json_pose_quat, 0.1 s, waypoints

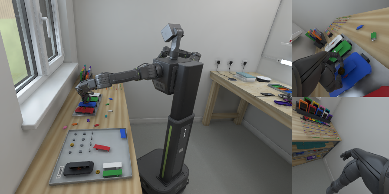R 481 -266 1083, 0 -1 -100, 100 0 0, 81, tips 13 -11 103, 20 90 104, 5 89 105, -8 34 55, -18 33 50. L 511 478 844, -1 0 -100, -84 55 1, 4, tips 4 -27 90, 25 -51 92, 6 -37 60, -8 -35 54, -18 -33 49. Base. Camera -750 980 1525, 67 -62 -42, -65 -76 8
{"right": {"position": [0.481, -0.266, 1.083], "rotation": [0.002, 0.706, 0.708, -0.003], "gripper": 0.081, "thumb": [0.013, -0.011, 0.103], "index": [0.020, 0.090, 0.104], "middle": [0.005, 0.089, 0.105], "ring": [-0.008, 0.034, 0.055], "little": [-0.018, 0.033, 0.050]}, "left": {"position": [0.511, 0.478, 0.844], "rotation": [0.001, 0.475, -0.880, -0.003], "gripper": 0.004, "thumb": [0.004, -0.027, 0.090], "index": [0.025, -0.051, 0.092], "middle": [0.006, -0.037, 0.060], "ring": [-0.008, -0.035, 0.054], "little": [-0.018, -0.033, 0.049]}, "base": [0.000, 0.000, 0.000]}

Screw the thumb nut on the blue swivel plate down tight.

{"right": {"rotation": [0.004, 0.703, 0.711, -0.002], "gripper": 0.080}, "left": {"position": [0.511, 0.479, 0.844], "gripper": 0.012, "thumb": [0.015, -0.022, 0.090], "index": [0.015, -0.057, 0.092]}}
